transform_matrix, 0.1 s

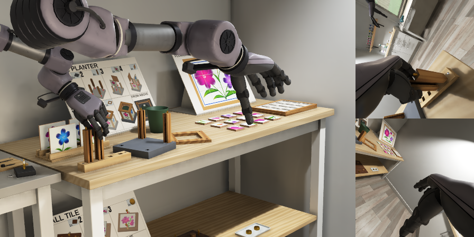R 299 -290 273, 39 -7 -92, 86 39 33, 96, tips 15 -12 123, 26 105 124, 5 106 125, -16 106 122, -40 102 103. L 251 343 106, 46 5 -89, -13 99 0, 26, tips 15 -26 124, 22 -67 125, 5 -68 125, -11 -40 66, -27 -37 59. Base. Camera -529 -1107 494, 59 78 -21, 80 -60 -3
right matrix: -0.333 0.858 0.390 0.299 0.919 0.389 -0.070 -0.290 -0.212 0.335 -0.918 0.273; gripper: 0.096; thumb: 0.015 -0.012 0.123; index: 0.026 0.105 0.124; middle: 0.005 0.106 0.125; ring: -0.016 0.106 0.122; little: -0.040 0.102 0.103
left matrix: -0.881 -0.125 0.456 0.251 -0.114 0.992 0.054 0.343 -0.459 -0.005 -0.889 0.106; gripper: 0.026; thumb: 0.015 -0.026 0.124; index: 0.022 -0.067 0.125; middle: 0.005 -0.068 0.125; ring: -0.011 -0.040 0.066; little: -0.027 -0.037 0.059
base: 0.000 0.000 0.000

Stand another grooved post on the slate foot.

left matrix: -0.881 -0.125 0.455 0.251 -0.113 0.992 0.054 0.343 -0.459 -0.004 -0.889 0.106; gripper: 0.019; thumb: 0.015 -0.030 0.124; index: 0.022 -0.062 0.125; middle: 0.005 -0.063 0.125
